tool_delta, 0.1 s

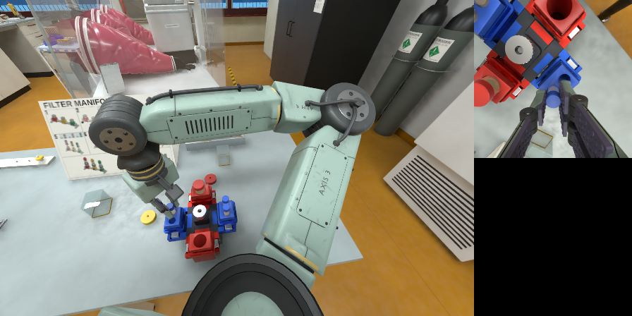R -173 394 212, -1 100 0, -60 0 -80, 16. Base. Head 11 46. Camera 550, 0 72 70, 100 0 0

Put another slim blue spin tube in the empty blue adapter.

R500500502500500499514 B500500500
